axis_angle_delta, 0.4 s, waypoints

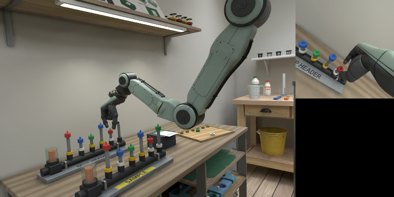R 722 -143 149, 4 -1 -100, 96 -28 4, 18, tips 20 31 149, 20 82 150, 8 52 89, -14 49 80. Base. Camera 102 762 378, 40 -91 -10, -92 -40 -6

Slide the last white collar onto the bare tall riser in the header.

position: -2.7 -2.5 4.1; rotation: 0.25 0.10 0.96 1.5; thumb: 0.0 0.0 0.0; index: 0.0 0.0 0.0; middle: 0.0 0.0 0.1; ring: 0.0 0.0 -0.1
base: 0.0 0.0 0.0
